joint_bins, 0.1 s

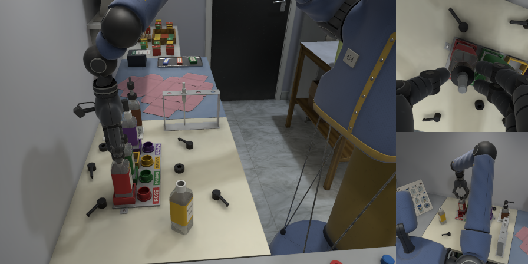R joints 125 4 -147 85 -37 39 -102, 889 -33 195, 0 2 -100, 7 -100 -2, 37, tips 0 -30 176, 15 29 178, -15 29 178. Torso joints 689. Base. Camera 848 684 710, -22 -80 -55, -96 26 0

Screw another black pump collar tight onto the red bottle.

128 128 129 128 127 129 95 61 128 128 128 128 128 128 128 128 128 128 128 128 128
